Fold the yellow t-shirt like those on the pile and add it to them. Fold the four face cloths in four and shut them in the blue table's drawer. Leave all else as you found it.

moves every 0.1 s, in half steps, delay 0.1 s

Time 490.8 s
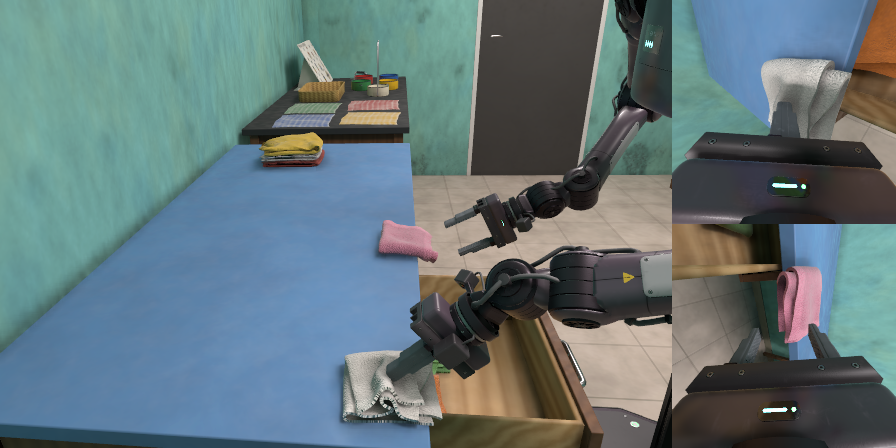C524 R563627512411545511455411505069e676557543 L515622393426567509567574493000e623549339

hold
L502498499
L501498497
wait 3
L501502502
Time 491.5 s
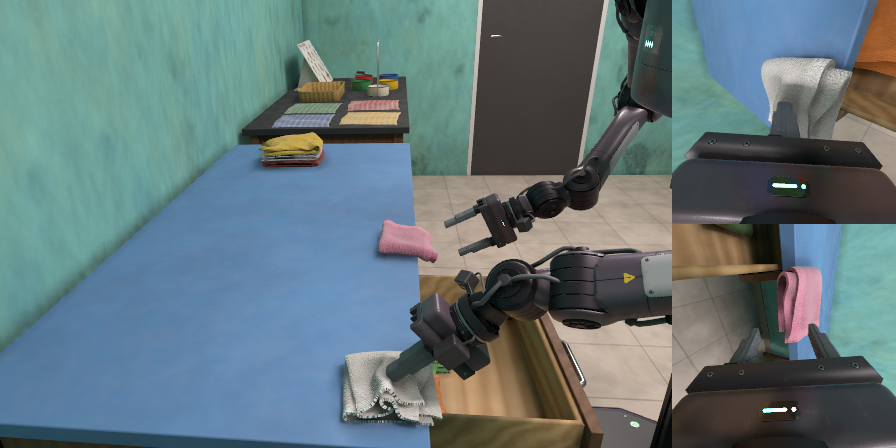C524 R563627512411545511455411505069e676557543 L515622392426567509567574493000e623549339

L501508502
L503512501
L502512499
hold
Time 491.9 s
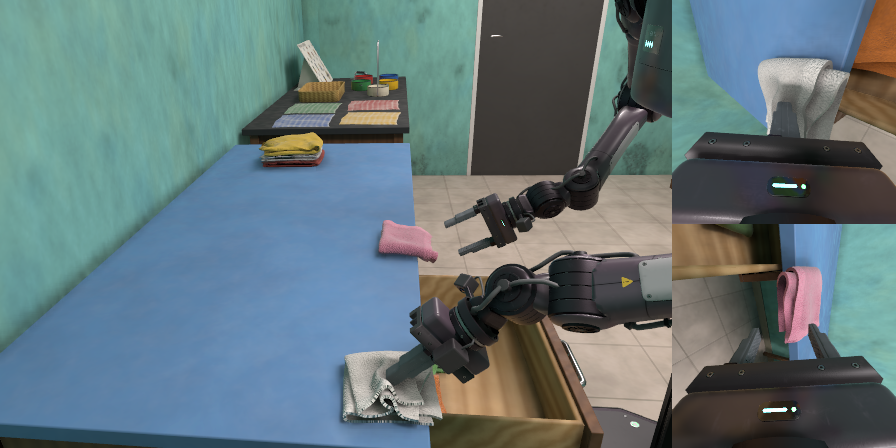C524 R563627512411545511455411505069e676557543 L515624392426567509566574492000e623550340

L503500501
hold
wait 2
L503502501
hold
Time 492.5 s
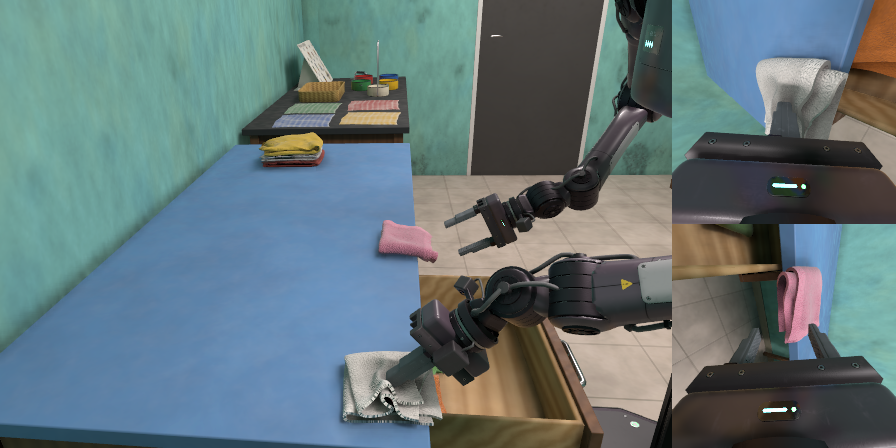C524 R563627512411545511455411505069e676557543 L515625392426567509566574493000e623550340

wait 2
L504500503
L507500505
L512502509
L514502513
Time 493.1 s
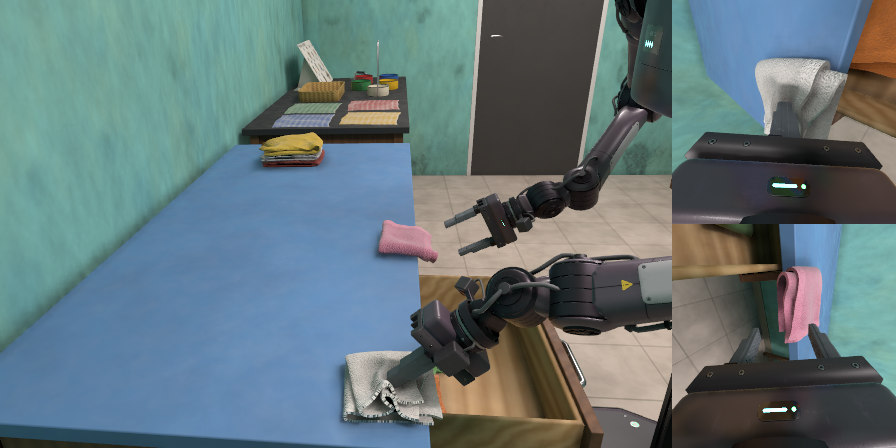C524 R563627512411545511455411505069e676557543 L516625393426567509566574493000e623550340

L516500516
L518500515
L518502515
L519502517
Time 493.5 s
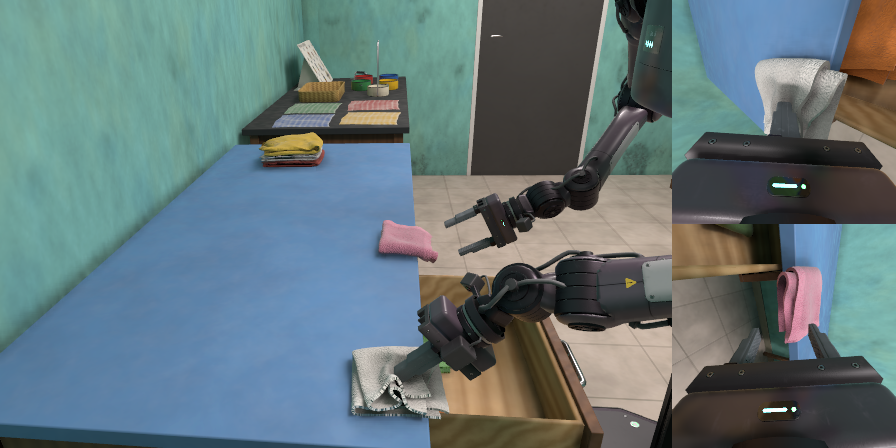C524 R563627512411545511455411505069e676557543 L519625396426567509566574492000e624551340

L519500517
L519500517
L518500515
L517502514
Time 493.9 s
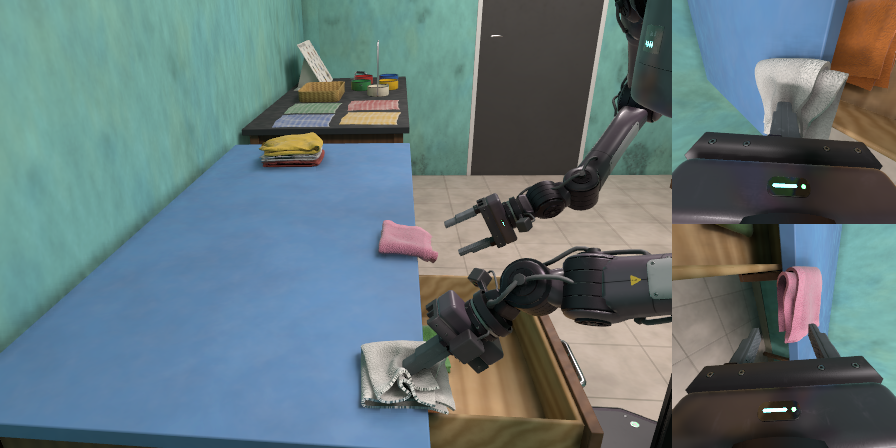C524 R563627512411545511455411505069e676557543 L523625400426567509566574493000e626552341

L516502512
L514500513
L509500509
hold
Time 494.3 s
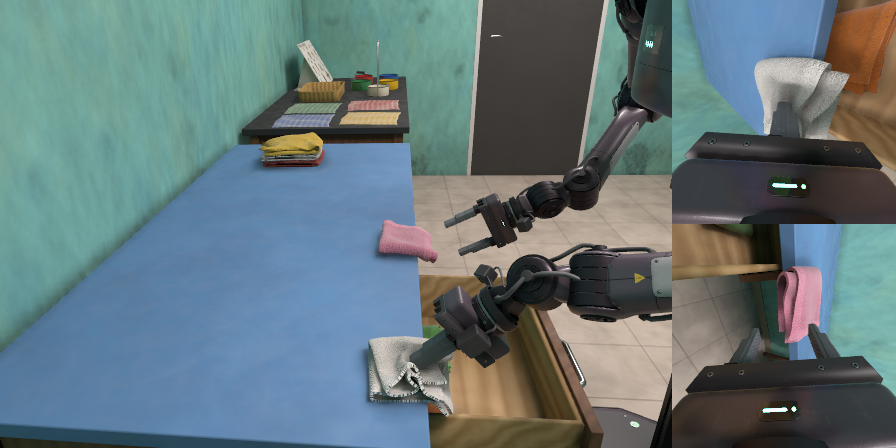C524 R563627512411545511455411505069e676557543 L525625402426567509566574493000e626552341

L503502501
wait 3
L503498501500500500500
L504490500
L508482498499500503500
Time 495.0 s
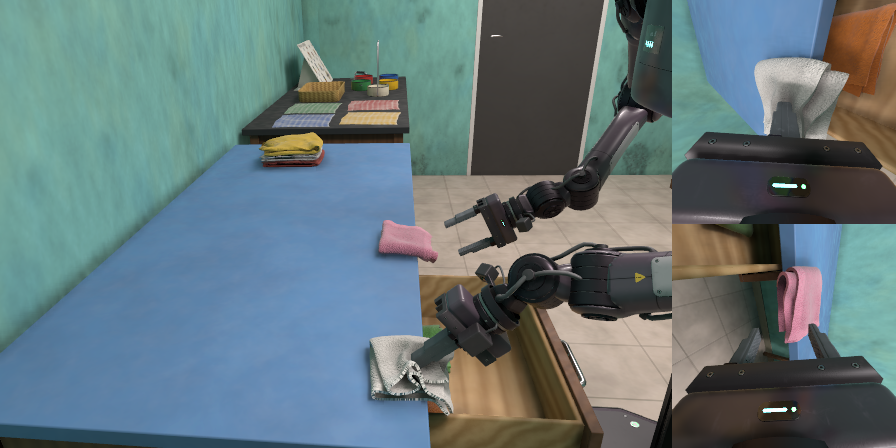C524 R563627512411545511455411505069e676557543 L526625403426567509566575493000e627552341

L510476497
L513474499500500504510
L518474499501500506500
L526478497501500506521
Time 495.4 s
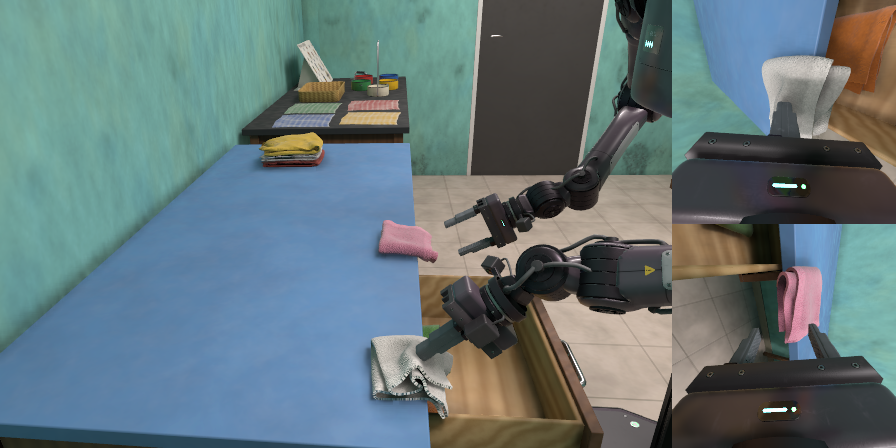C524 R563627512411545511455411505069e676557543 L528620402424565509564576493000e628549338

L533482498500500509500
L540488498500500509519
L542496497501500511500
L540504498501500511511
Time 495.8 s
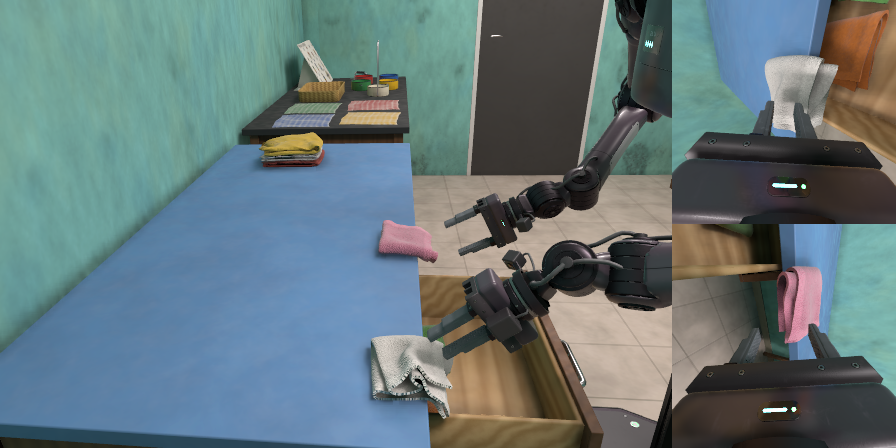C524 R563627512411545511455411505069e676557543 L535617402421560509560580493034e632547336

L540512498501500511500
L536516499501500511511
L531522499501500511500
L528524501501500511508
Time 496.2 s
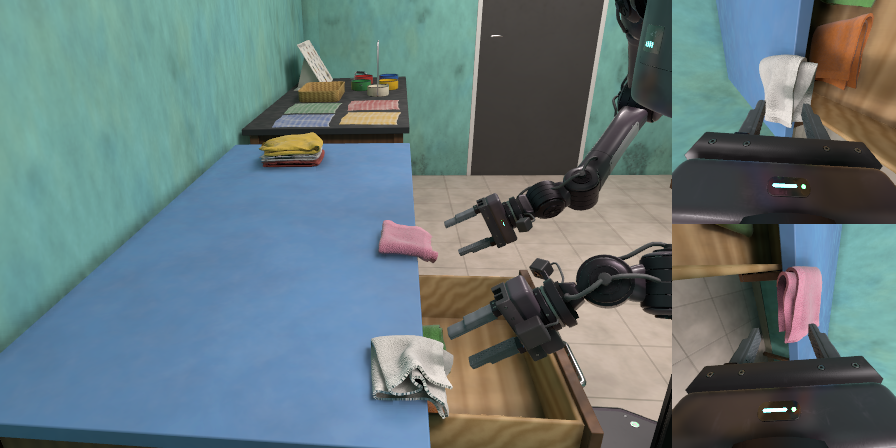C524 R563627512411545511455411505069e676557543 L544620401416554510553584494056e637548337

L525524500500500509500
L521522500500500509506
L516520500499500507500
L513518499501500506500
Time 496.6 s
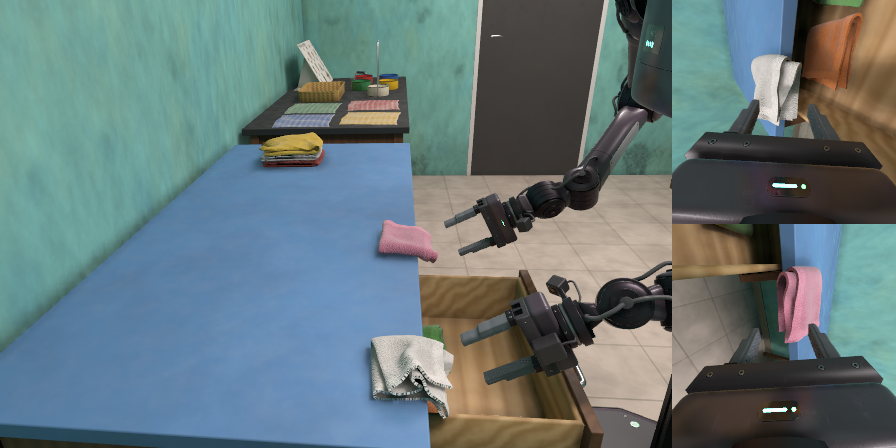C524 R563627512412545511455411505069e676557543 L548625401413548510547588494070e640551340

L509510500
hold
hold
R498500501 L500500500
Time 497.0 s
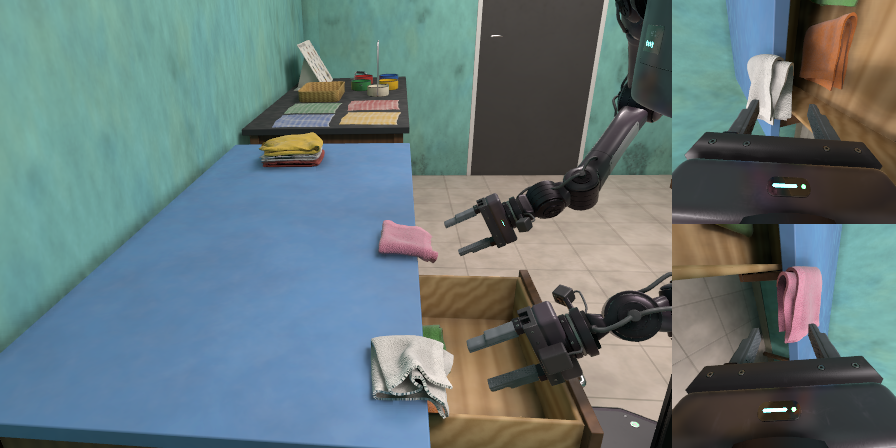C524 R563627512411545511455411505069e676557543 L550627401412546511545589495070e641552341

R494500501 L494500501
R491500500 L491500500
R491500500 L490500499
R491500500 L491500500
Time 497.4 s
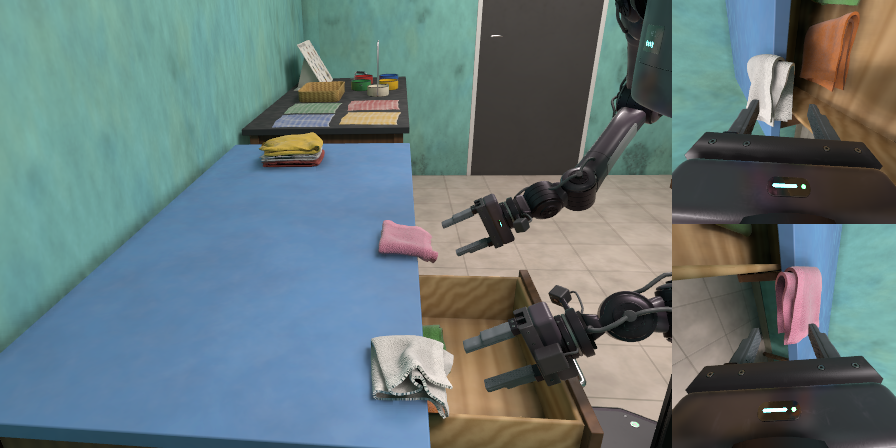C524 R561628512412545511455411505069e675558542 L548627401412546511545589495070e640552341

R491500500 L489500501
R491500500 L489500501
R491498500 L491498500
R489498501 L491500500
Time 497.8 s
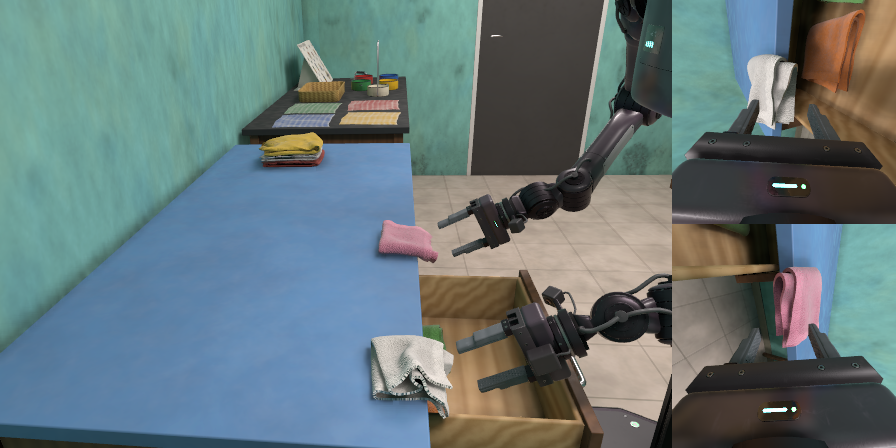C524 R558628512412545511455411505069e673559542 L545628402412546511545589495070e639553342

R489500501 L490500499
R491500500 L489500501
R491500500 L489500501
R491500500 L491498500
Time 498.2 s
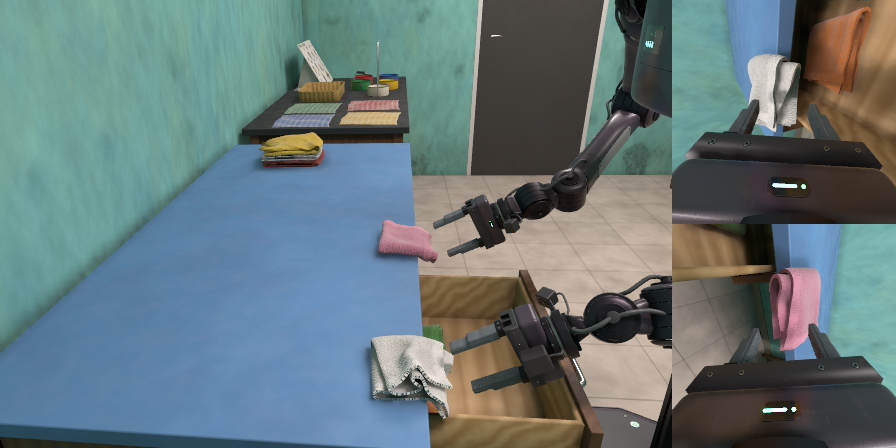C524 R556628512411545511455411505069e672560541 L543628402412546511545589495070e638554342

R491500500 L491498500
R492500502 L491500500
R492500502 L491502500
R491500500 L491500500
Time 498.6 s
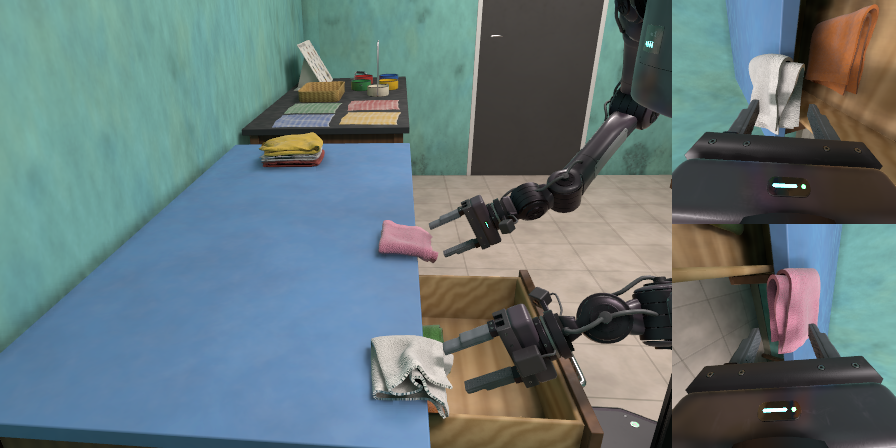C524 R553628513411545511455411505069e670560541 L540628402412546511545589495070e637554343

R491500500 L489500501
R491500500 L489500501
R489500501 L491500500
R489500501 L491500500
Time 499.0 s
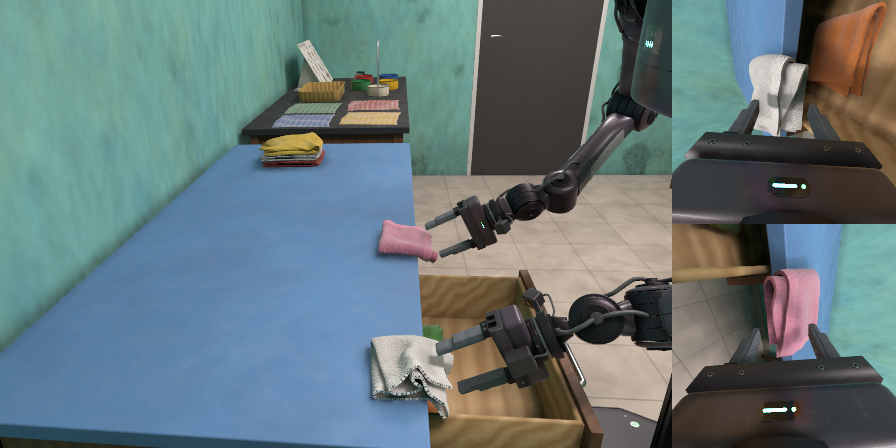C524 R551629513412545511455411505069e669561540 L538628402412546511545589495070e636555343

R491500500 L491500500
R491498500 L491500500
R491498500 L491498500
R491500500 L489498501
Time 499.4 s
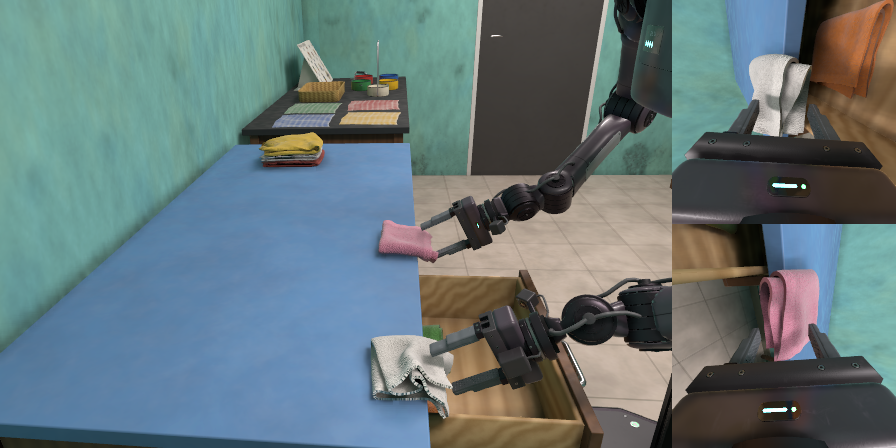C524 R548629513411545511455411505069e667562540 L535629402412546511545589495070e635555344

R491500500 L489500501
R492500502 L491500500
R492500502 L491500500
R491500500 L491500500498498501500
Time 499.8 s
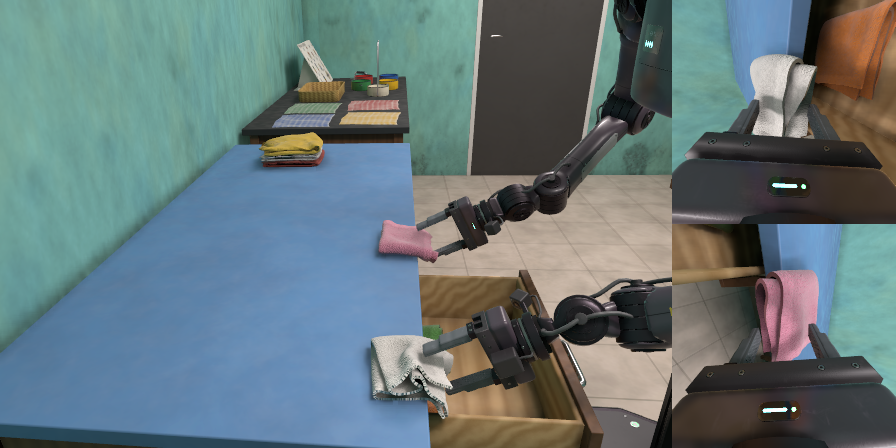C524 R546629513412545511455411505069e666563540 L533629402412546511545589495070e633556345

R491498500498500501487 L493498499498498501486
L496496500500500500500
R500496500500500500473 L498496501500500500472
L500496500
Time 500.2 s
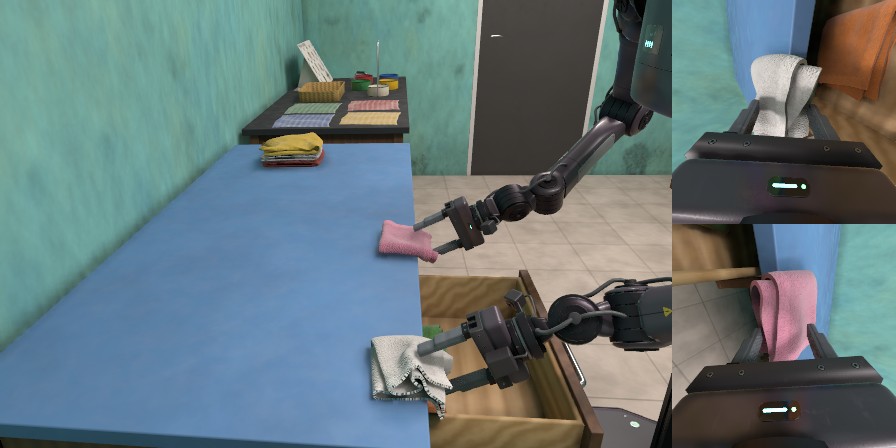C524 R545629513411545510455411505050e665563539 L531629402412546510545589494058e633557346

R500496500500500500479 L502496499500500500471
R500494500 L500496500
R500494500500500500490 L500496500500500500490
R501496502 L500496500
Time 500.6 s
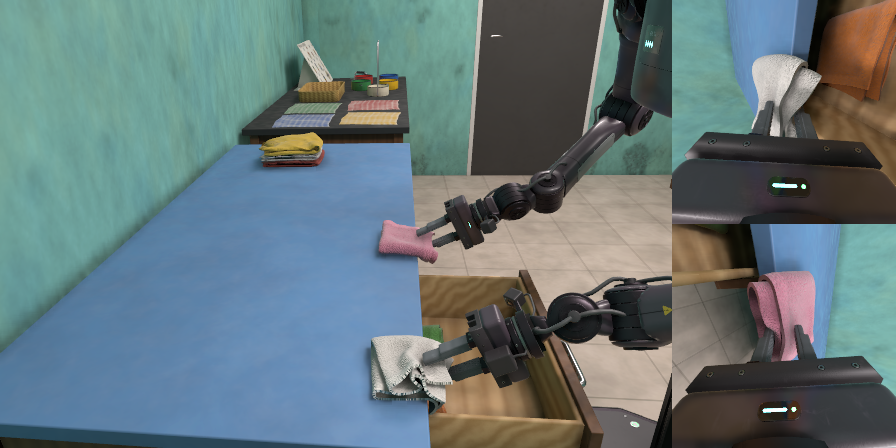C524 R544628513411545510455411505020e665563540 L531628402412546510546589494021e633556345

R501496502500500500497 L502496499501500502497
R502498499
hold
R502500499500500500492 L500498500500500500491
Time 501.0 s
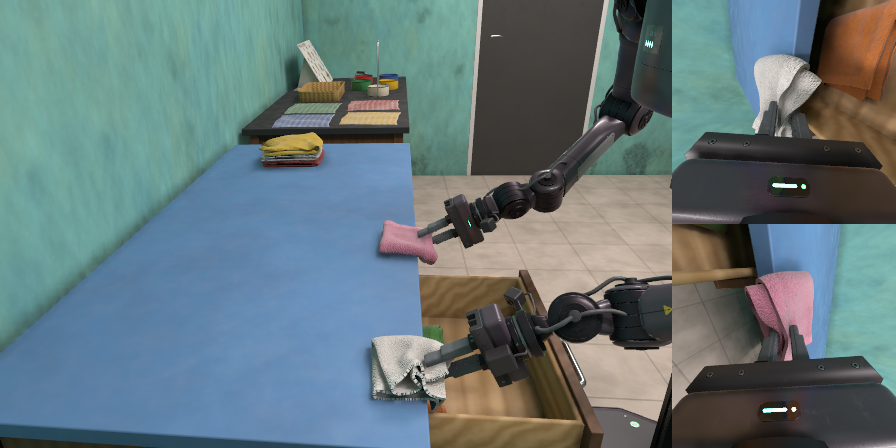C524 R544628513412545510455411505017e665563540 L531628402411545510545589495019e633556345

R501498502500500500492 L501498502500500500491
R501498502500500500495 L500498500500500500493
R502500499500500500495 L500500500500500500493
L498500501500500500494
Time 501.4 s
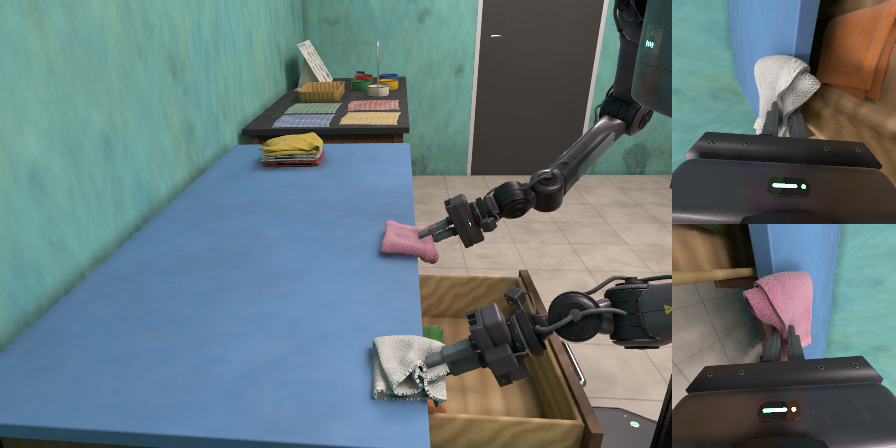C524 R545627513412545510455411505009e665563540 L531628402412546510546589495012e633556345

L498500501500500500494
L500500500500500500494
hold
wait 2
R501502502500500500521 L501498502
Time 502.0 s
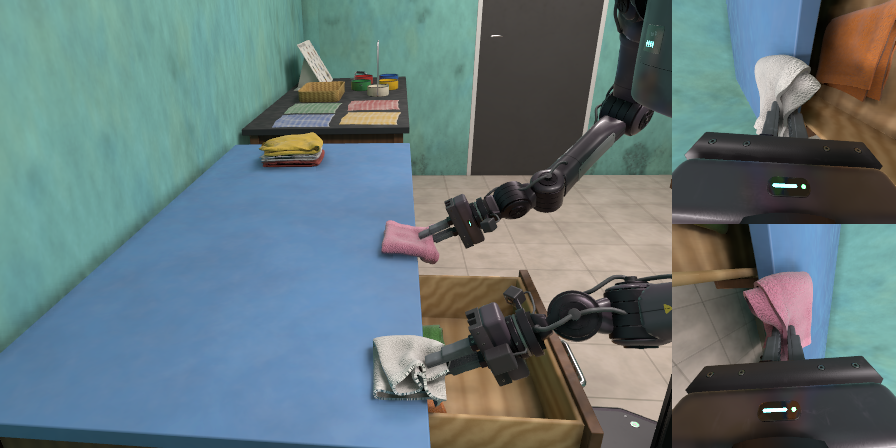C524 R545627513412545510455411505009e665563540 L531627402412546510546589495012e633556345

R503504501500500500540 L501494502
R507506501500500500540 L503488501500502500500
R510508501500500500540 L503486501
R510504501500500500540 L505484502
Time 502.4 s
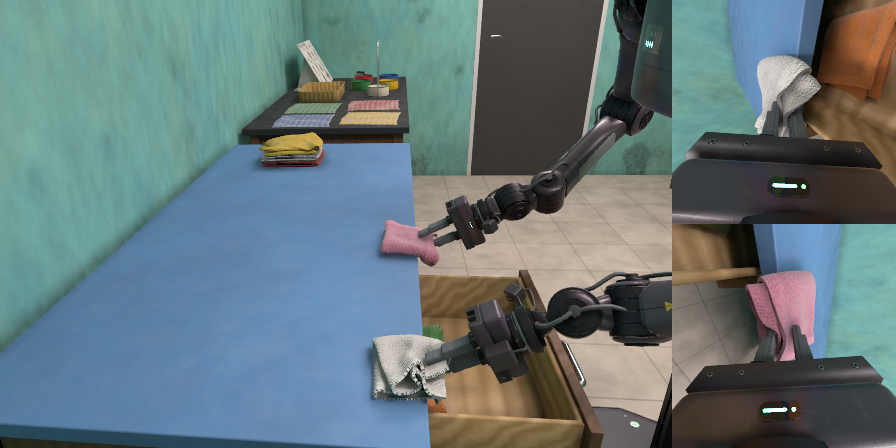C524 R546629513412545510455411505038e666563540 L531626402412547510546589495012e633555344

R511504499500500500540 L507484501500500500500
R511504499500500500540 L507484501499500498500
R511504499500500500540 L507484501
R513502499500500500540 L509486500499500498500
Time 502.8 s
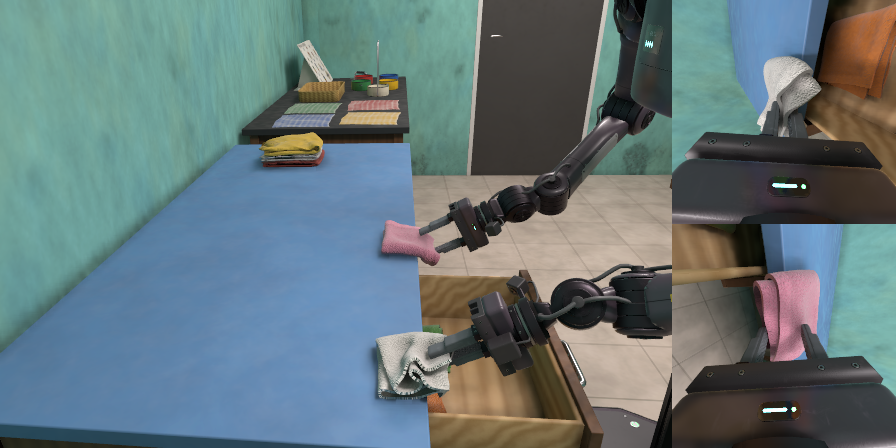C524 R548630513412546510455411505049e666563539 L532622402413548510547588494012e633553342

R518500499500500500540 L510488497
R522500499500500500531 L509490500499500498500
R525500500 L507490501
R527502499
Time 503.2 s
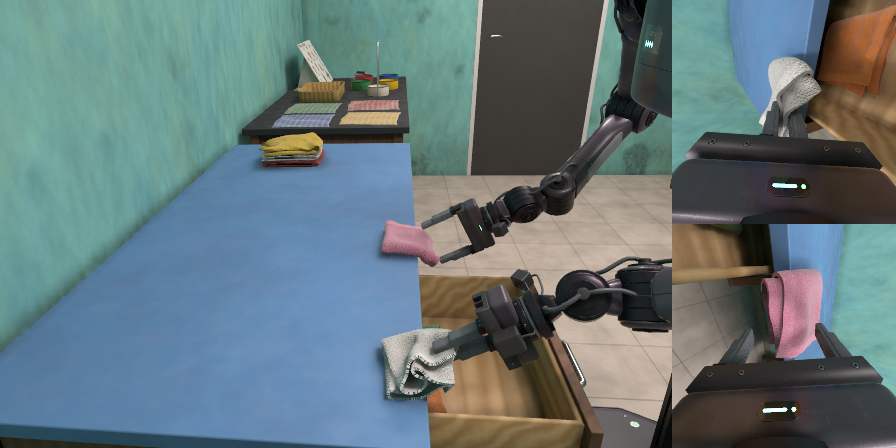C524 R552630513412546510455411505089e669561540 L534620402413549510549587494012e634552340

R527502499
R524500498
R520500498
R511500499
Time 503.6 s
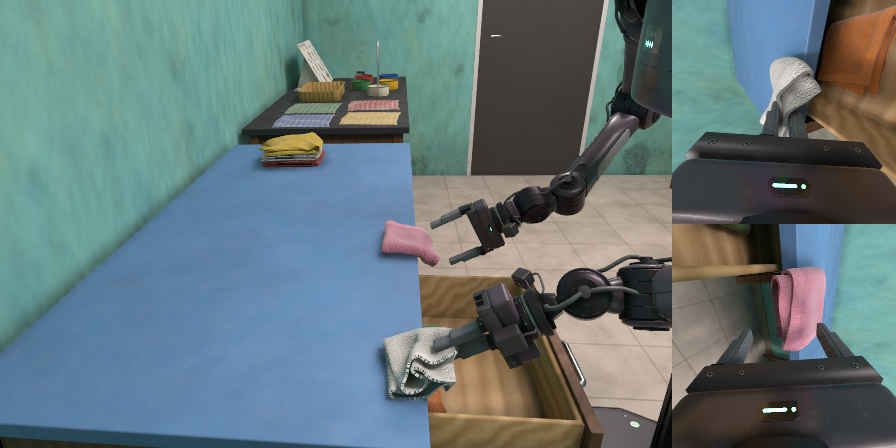C524 R557631512412546510455411505092e672560541 L534620402413549510549587494012e634552340

R504500500
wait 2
R500500500500500500503
R496500500 L503496501501500497500
R491500500
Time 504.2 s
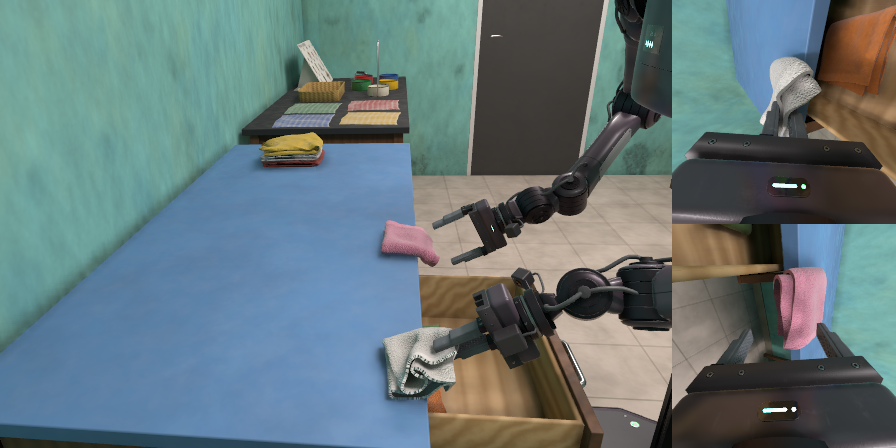C524 R557631512412546510454411505092e672560540 L534620402414549510549587494012e634551340

R489500501 L502494499
R489498501
R489498501 L503496501499500498500
R491500500 L503496501
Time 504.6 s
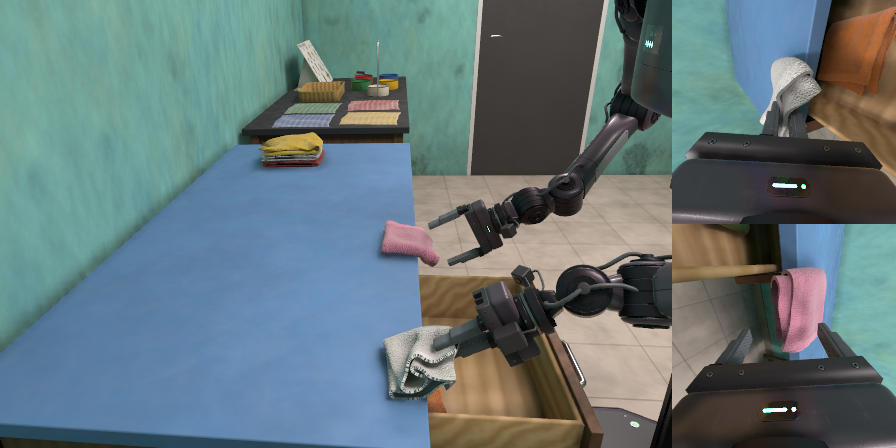C524 R554631512412546511455411505095e670561540 L534620402414550510550586494012e634551339

R491500500 L501494502
R489500501498500501503 L501494502499500498500
R489500501 L502494499
R492500502 L502494499501502497500
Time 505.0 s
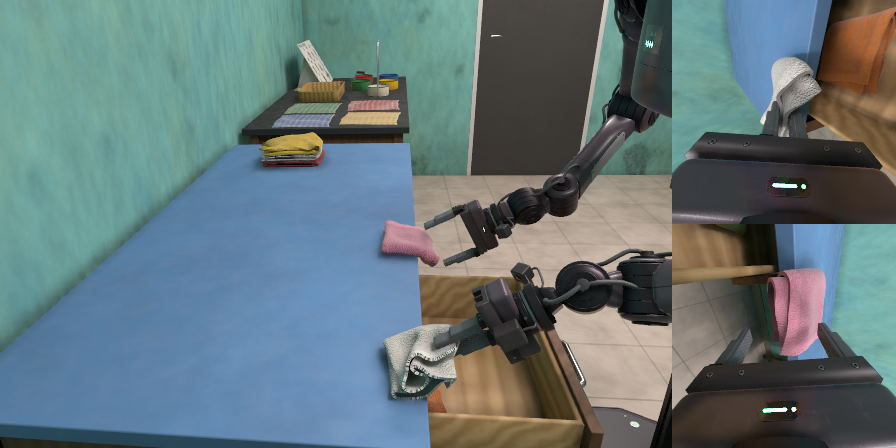C524 R552631513412546510455411506095e669562539 L534619402415552510551586493012e633550339

R492500502 L503496501
R489500501 L503496501499500498500
R489500501 L503494501
R491500500 L503494501499500498500
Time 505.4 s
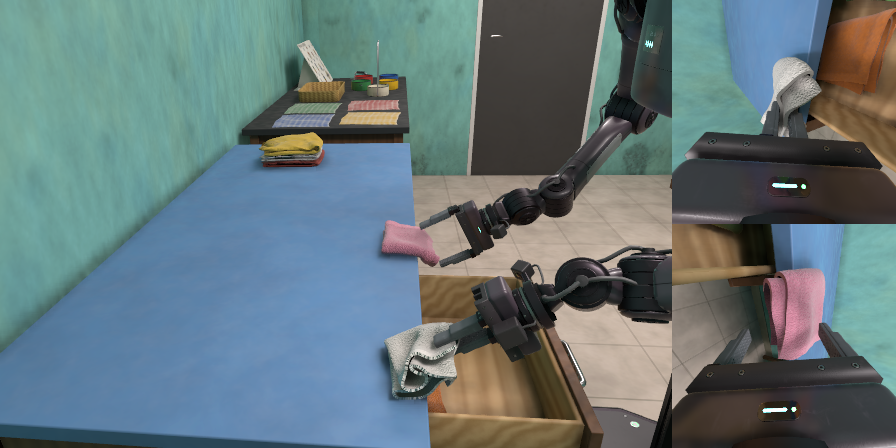C524 R549632513412546510455411506098e667563539 L534618402416553510552585493012e633549338

R491500500 L502494499501500497500
R491498500 L503494501501500497500
R491498500501500502500 L503494501498500497500
R489500501 L503494501
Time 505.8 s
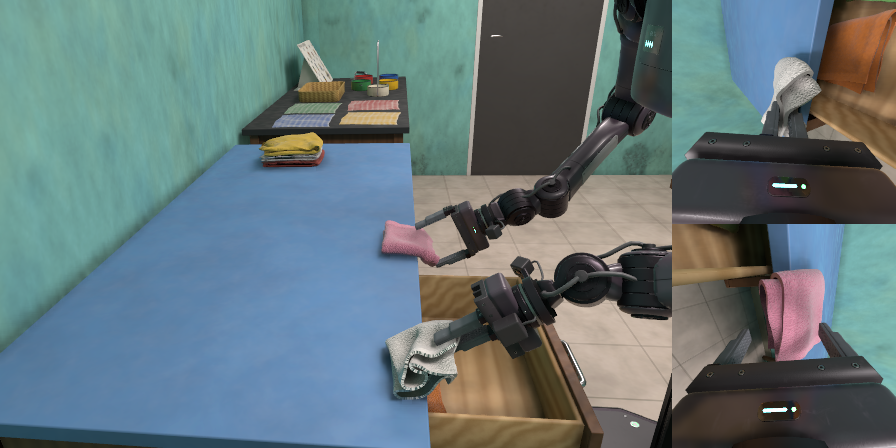C524 R547632513412545510455411506098e666563538 L534617402417554510554584493012e633549337

R489500501 L500492500501500497500
R490500503 L502492499501500497500
R492500502 L503492501500500496500
R491498500 L504494503
